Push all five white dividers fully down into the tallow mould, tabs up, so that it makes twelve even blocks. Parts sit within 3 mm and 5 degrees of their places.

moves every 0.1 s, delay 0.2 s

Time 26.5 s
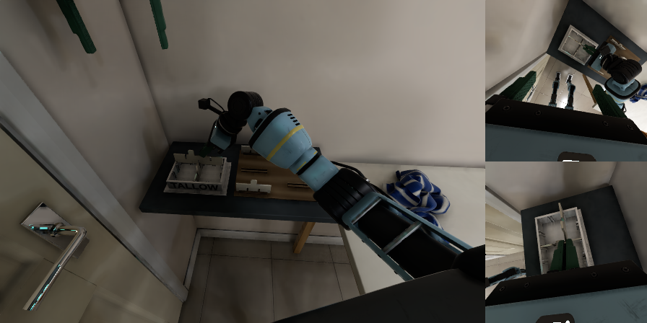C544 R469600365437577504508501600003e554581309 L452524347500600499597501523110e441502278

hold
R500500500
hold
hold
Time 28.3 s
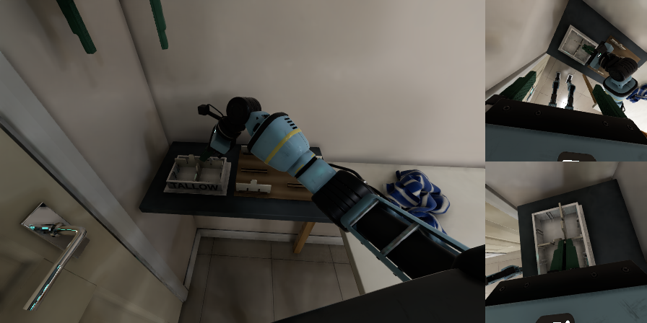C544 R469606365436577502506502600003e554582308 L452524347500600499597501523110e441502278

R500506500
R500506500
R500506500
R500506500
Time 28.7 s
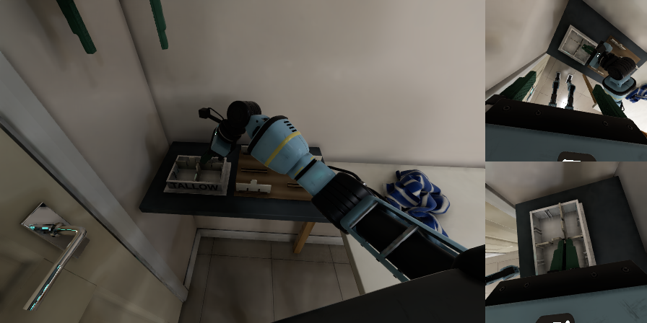C544 R469608365437577502506502600003e554583307 L452524347500600499597501523110e441502278

R500505500
R500504500
R500503500
hold
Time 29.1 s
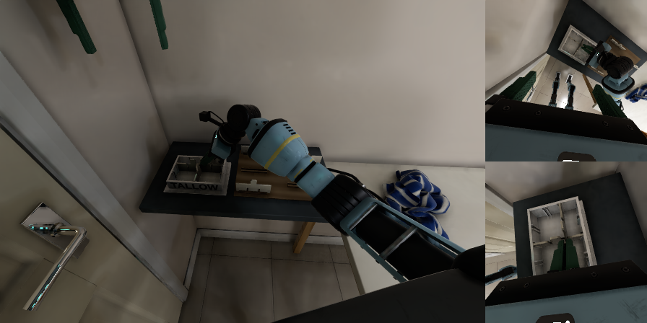C544 R469611365437577502506502600003e554584307 L452524347500600499597501523110e441502278

hold
R500502500500500500512
hold
hold
hold
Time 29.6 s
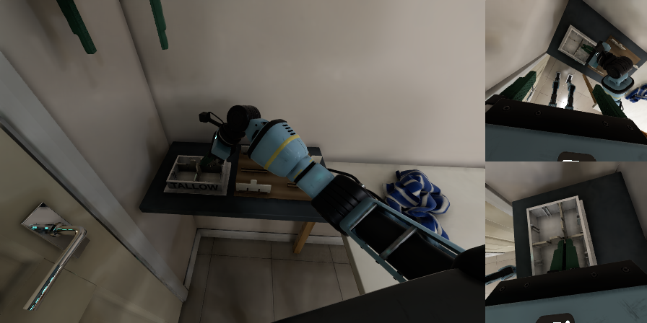C544 R469611365437578502506502600015e554584307 L452524347500600499597501523110e441502278

R500496501
R500490501
R503483501
R510480501
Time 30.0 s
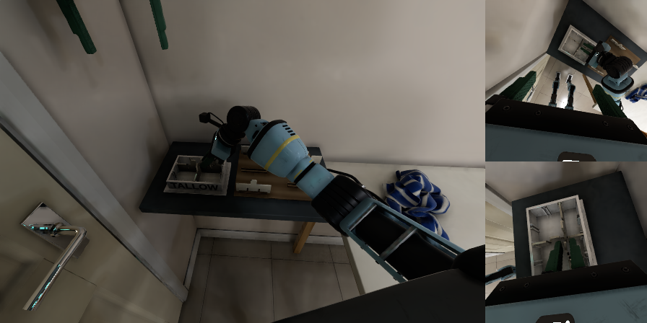C544 R469610365437578502506502600015e553583307 L452524347500600499597501523110e441502278

R522483503500500501503
R536490505499500502500
R547497507500500503504
R550499507500500503500
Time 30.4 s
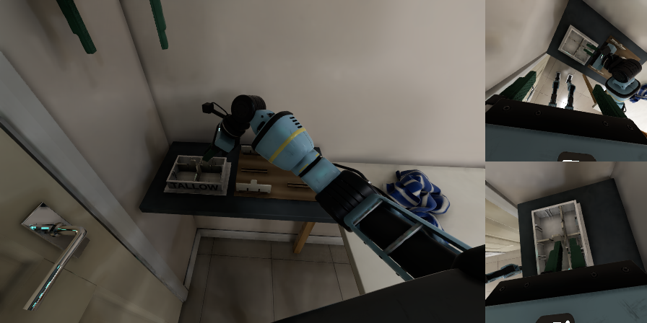C544 R476603366436577503506502600018e561583308 L452524347500600499597500523110e441502278

R551501507500500502504
R550500507500500502500
R550501507500500502500
R551500507500500502500
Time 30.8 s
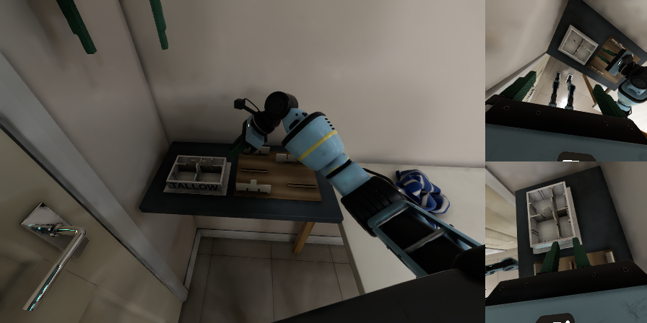C544 R497602369433575503507501600026e576586306 L452524347500600499597500523110e441502278

R551500507500500502500
R551500508500500502500
R550501508500500502500
R551500508500500502500
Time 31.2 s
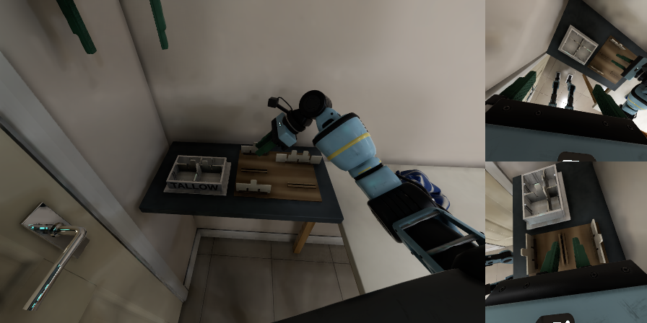C544 R522602373431572504507501600026e589586303 L452524347500600499597500523110e441502278

R549501507500500502500
R547501507500500502500
R541501506500501502500
R533500505
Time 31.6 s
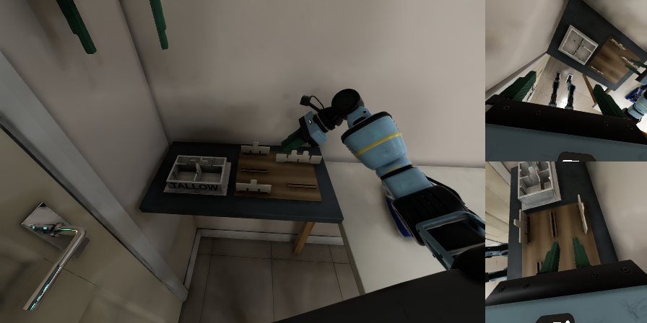C544 R541602375429570505507500600026e598584300 L452524347500600499597500523110e441502278

R522501503500500501500
R513501503
R507501501
R503501501
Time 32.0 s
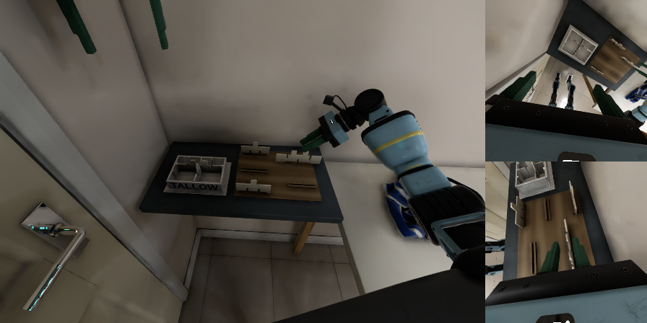C544 R554603377427568505508500600026e601582300 L452524347500600499597500523110e441502278

R502501500
hold
hold
hold
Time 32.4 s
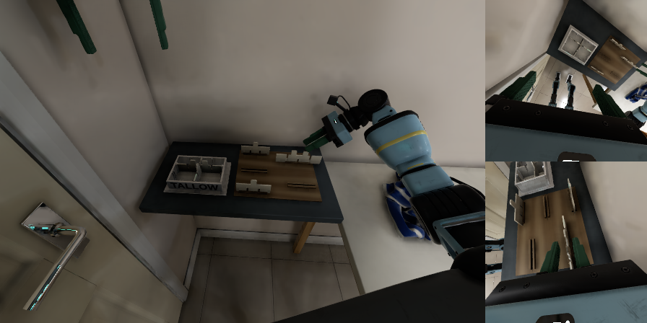C544 R555603377427568505508500600026e602582300 L452524347500600499597501523110e441502278

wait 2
R499504500500500501497
R499509499501501502492
R499513499
R500513500501500501496
R500511500500500501500
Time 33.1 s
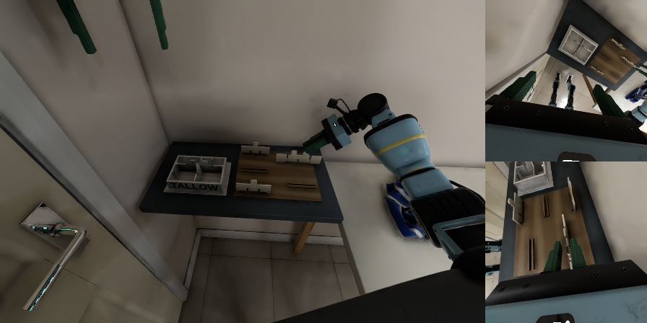C544 R555606377426567507509500600018e602584298 L452524347500600499597501523110e441502278

R500509500
R500505500
hold
R500501500
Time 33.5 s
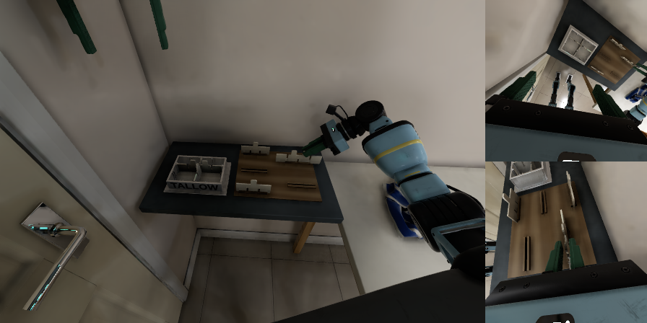C544 R555610377425566507509500600014e601585298 L452524347500600499597501523110e441502278

R500501500500500500486
hold
hold
hold
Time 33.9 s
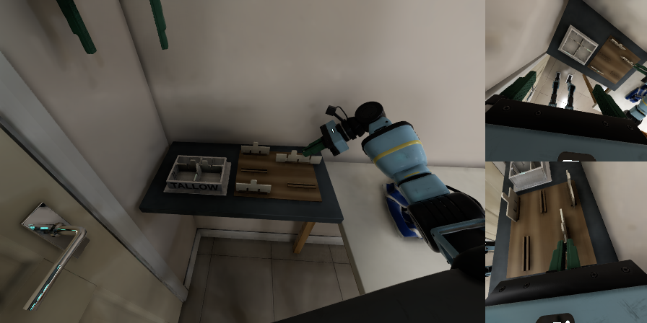C544 R555611377425566507509500600003e601586298 L452524347500600499597501523110e441502278

R500496500
R499488500
R496479499
R491471497
R479470495
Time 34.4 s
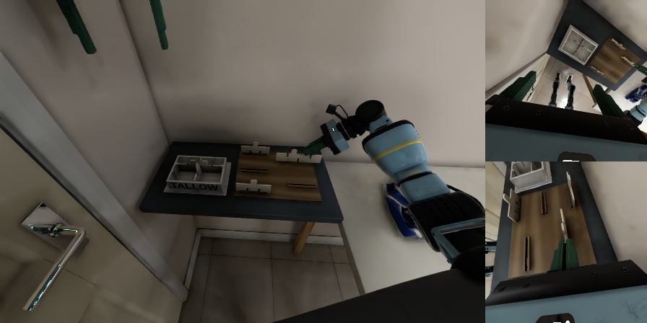C544 R554606377425566507509500600003e602584298 L452524347500600499597501523110e441502278

R465474492
R454482489e490503504
R449489487
R448496486
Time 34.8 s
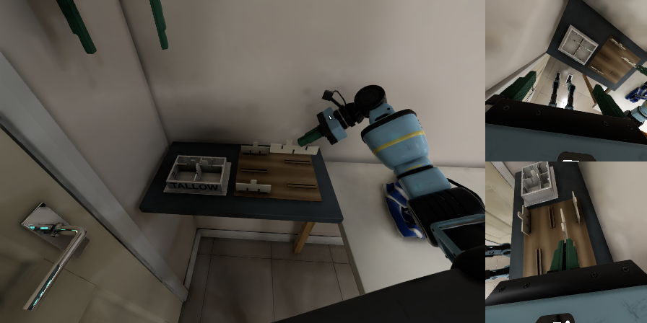C544 R541595374426567506509500600003e599584300 L452524347500600499597501523110e441502278

R448499487
R448500487
R448500487500499500500
R449500487
